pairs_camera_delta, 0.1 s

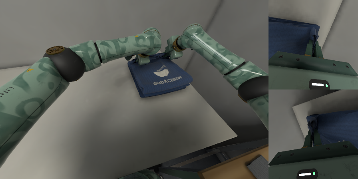R 201 -227 579, -20 -1 98, 21 98 6, 8. L 20 -184 544, -20 -2 98, -21 -98 -6, 8. Base. Head 0 50. Camera 1194, 0 -64 -77

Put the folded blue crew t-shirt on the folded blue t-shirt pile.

R: position x=-2 y=+3 z=+13 rotation rx=-1.6 ry=+0.4 rz=-0.4 grip=-3 | L: position x=-2 y=+3 z=+13 rotation rx=-1.8 ry=+0.8 rz=-0.7 grip=-3 | base forward=+0 left=+0 turn_left=+0.0
